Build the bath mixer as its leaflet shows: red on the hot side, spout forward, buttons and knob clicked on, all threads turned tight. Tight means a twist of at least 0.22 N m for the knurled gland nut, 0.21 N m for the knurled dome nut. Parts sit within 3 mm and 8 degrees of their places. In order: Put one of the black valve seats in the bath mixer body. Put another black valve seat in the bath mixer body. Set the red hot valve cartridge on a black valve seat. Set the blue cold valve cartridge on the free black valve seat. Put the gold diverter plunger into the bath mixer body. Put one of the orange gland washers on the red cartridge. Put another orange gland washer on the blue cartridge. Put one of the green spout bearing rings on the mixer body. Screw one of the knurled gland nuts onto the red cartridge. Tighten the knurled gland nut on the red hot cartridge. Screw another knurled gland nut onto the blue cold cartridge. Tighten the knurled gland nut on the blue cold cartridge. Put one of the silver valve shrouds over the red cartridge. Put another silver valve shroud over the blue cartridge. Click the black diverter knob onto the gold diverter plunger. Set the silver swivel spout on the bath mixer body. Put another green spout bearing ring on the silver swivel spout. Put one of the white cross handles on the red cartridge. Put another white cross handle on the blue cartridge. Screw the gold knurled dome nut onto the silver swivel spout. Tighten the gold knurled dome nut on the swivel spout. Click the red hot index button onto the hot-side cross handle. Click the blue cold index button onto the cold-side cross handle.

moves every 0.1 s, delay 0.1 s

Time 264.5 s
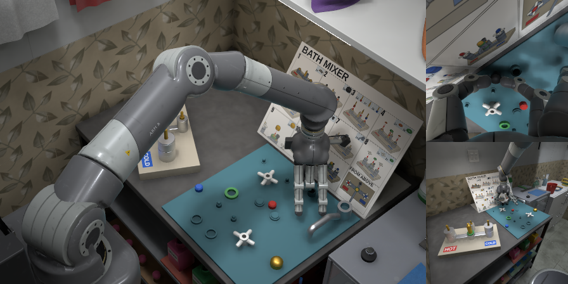C545 R562827547500600501502501400016t500477658i530624658m500516660r470621660e485708512

R488487506i500492506m500493497r500498502
R476483513500498500500t500505498i500492506r500499501
R464481521500495500500t500506497i500492506m500491496r500499501
R455481525499492500500t500507497i500492505r500498502
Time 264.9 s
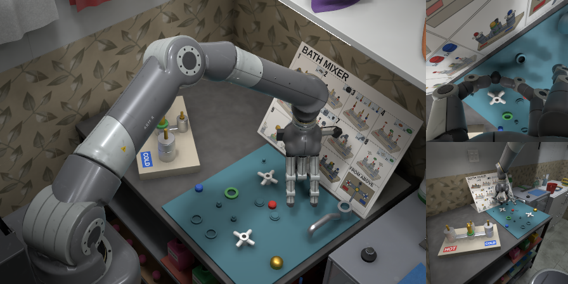C545 R552820553500600501505501400016t500477658i530613666m500516660r470614666e477700514

R450481527499489500500i500492505m500490495r500496502
R448481528499487500500i500492505m500489495r500496503e463482508
R448482529499487500500t500507496i500492505r500498501
R449484529500487501500i500492504
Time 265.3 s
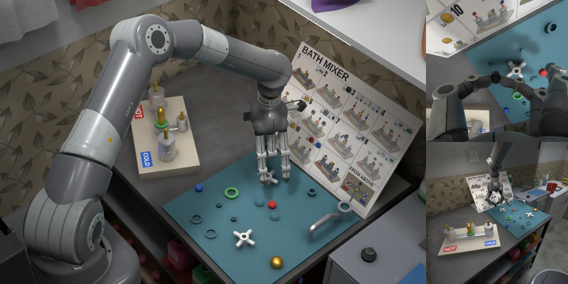C545 R533813564501600500521500402016t500477659i530604672m500516661r470608670e464693517

R449484528500487501500
R449485528500487501500i500496502r500496502
R447485529500487500500i500497501r500494503
R448486529499487500500i500497501r500494504
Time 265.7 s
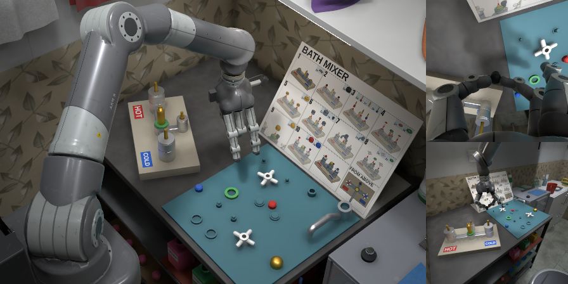C545 R510806577500600501540501409016t500477659i530597675m500516661r470606671e450686518

R449487528499488500500r500494503
R452489526500489501500
R458490523500491501500
R466493518500493500500r500497501
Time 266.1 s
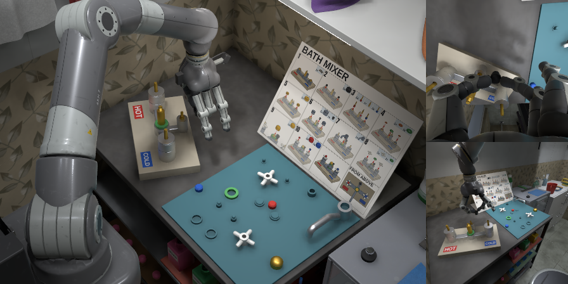C545 R488801589500600500556500417016t500477659i530594676m500516661r470599675e439684518

R476497514500496500500
R485500509r500496501
R493501504
hold
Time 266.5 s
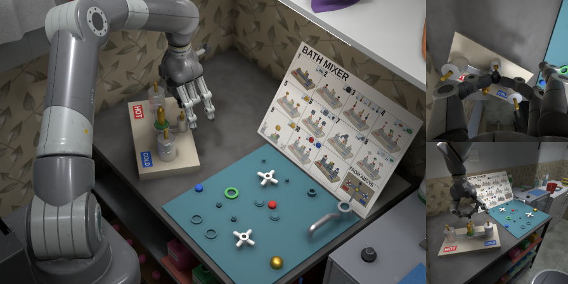C545 R478800595500600500560500420016t500477659i530594676m500516661r470594676e433685519

hold
R500500500
R500500500
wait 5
R501502499
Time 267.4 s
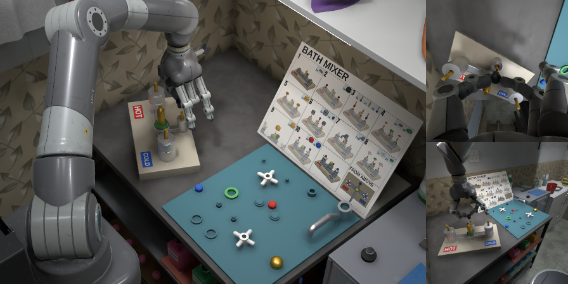C545 R478800595500600500560500420016t500477659i530594676m500516661r470594676e433685519

R501504499
R501505499
R501505499
R501505499
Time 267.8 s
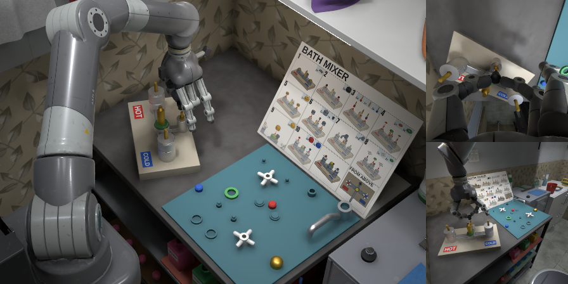C545 R478801594500600500560500420016t500477659i530594676m500516661r470594676e433686519

R501505500
R500505500
R500504500
R500504500
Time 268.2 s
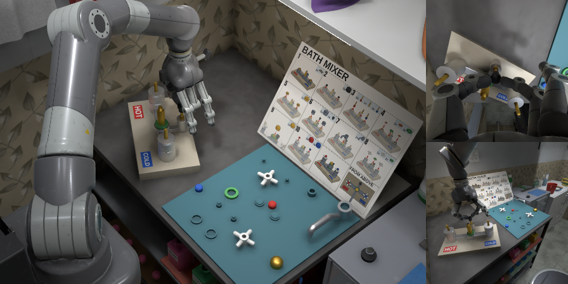C545 R478804594500600500560500420016t500477659i530594676m500516661r470594676e434687520

R500505500
R500506499
R500505499
R500505500
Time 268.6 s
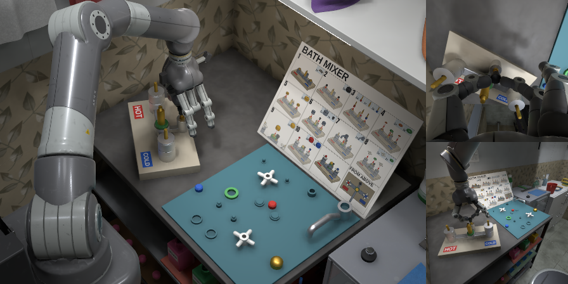C545 R478806594500600500560500420016t500477659i530594676m500516661r470594676e434688520

R500505500
hold
hold
R500503500t500509496i500501500m500487493r500502500
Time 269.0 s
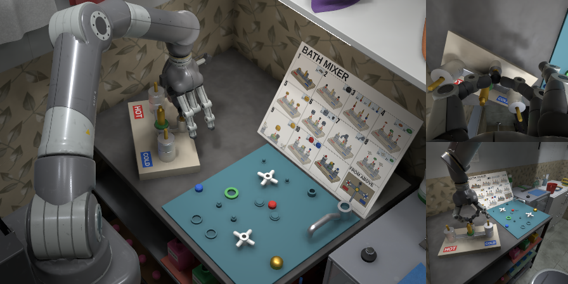C545 R478807594500600500560500420016t500477658i530594676m500516661r470594676e434689521

R500504500t500512493i500502499m500481489
R500506499t500513493i500501500
R500508499m500480489r500499500
R500509499i500499500
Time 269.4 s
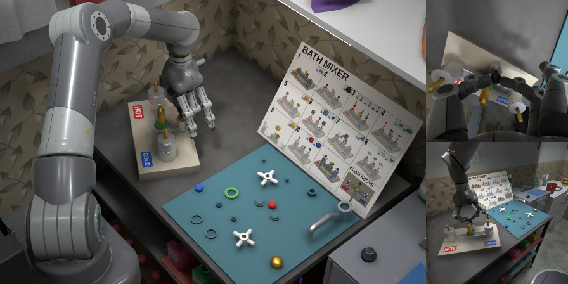C545 R479808594500600501560500420016t500477658i530596676m500516660r470596676e434689521

R500510499
hold
hold
R500507499
R499505499
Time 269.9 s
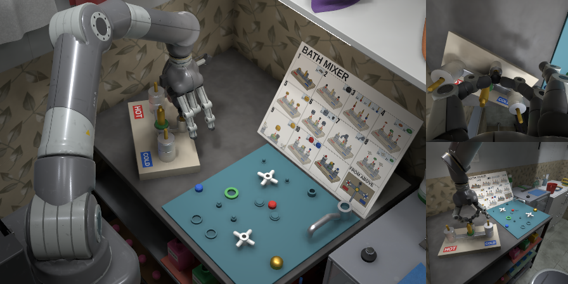C545 R479808594500600501560501420016t500477658i530595676m500516660r470595676e434689521

R500502499
R500500499
R500500499
hold
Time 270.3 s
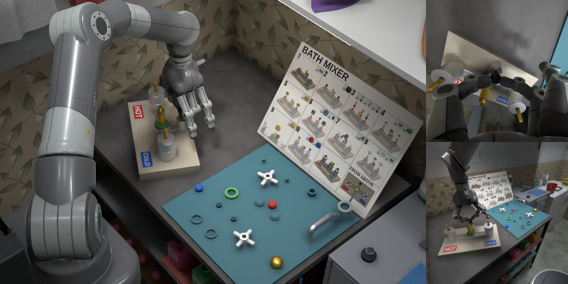C545 R478808594500600500560500420016t500477659i530595676m500516660r470595676e434689521

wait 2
Rt500507497m500490495
Rt500500499m500499500
Rt500498500m500501500
Rt500497500m500503500
Rt500496500m500505500
Rt500493500i500509496m500510500r500509496
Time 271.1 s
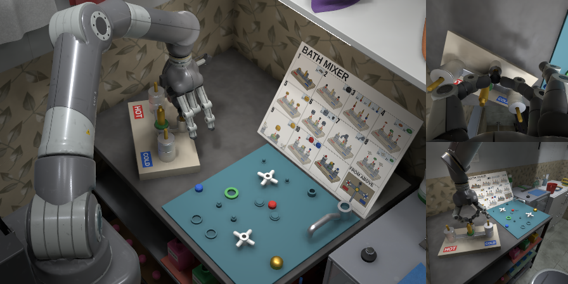C545 R478808594500600500560500420018t500475658i530595676m500516661r470595676e434689521

Rt500497500i500516492r500519490
Ri500517490m500505500r500520488
Rt500501500i500516489r500516489
Ri500514490r500512491
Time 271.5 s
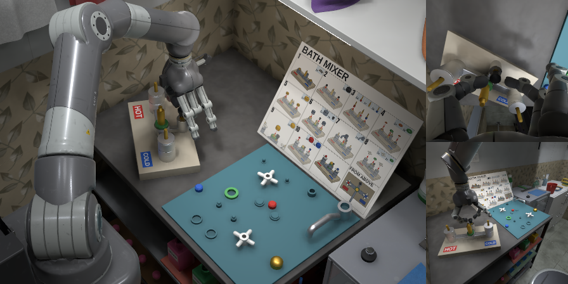C545 R478808594500600500560500420031t500471658i530609669m500525661r470611668e434689521

R500497500r500508493
R500492500i500506495
R500484499r500502498
R500476499r500505496
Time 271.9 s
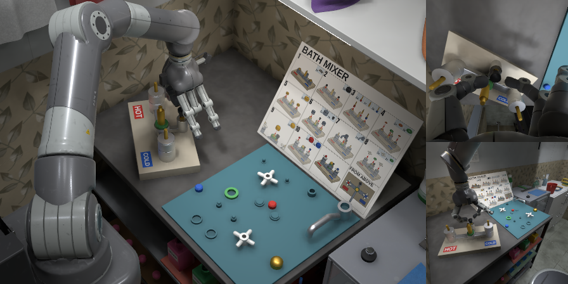C545 R478805594500600500560500420031t500472658i530623658m500525661r470620661e434687520

R500472500r500505496
R500474500
R500481500
R500488500r500501499
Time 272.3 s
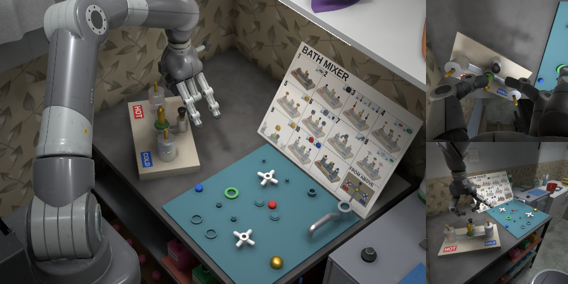C545 R478794594500600501560500420031t500472658i530624657m500526661r470624658e433682517

R500494500
R501498500
hold
hold
